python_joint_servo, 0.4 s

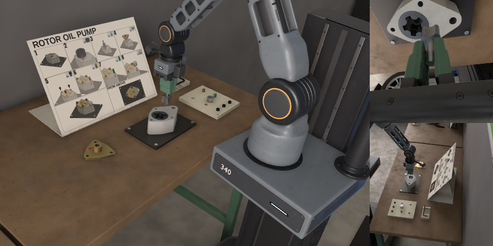R joints 86 25 117 0 38 -7, 87 -402 147, 0 -1 -100, -98 -20 0, 11. Torso joints 591. Base. Camera 832 405 737, -61 -58 -55, -74 67 11
arm.servo_j([1.501, 0.429, 2.036, -0.007, 0.671, -0.122])
arm.gripper.move(0.011)
torso.move(0.591)
base.move(0.000, 0.000, 0.000)

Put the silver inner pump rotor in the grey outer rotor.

arm.servo_j([1.427, 0.455, 2.066, -0.006, 0.614, -0.016])
arm.gripper.move(0.000)
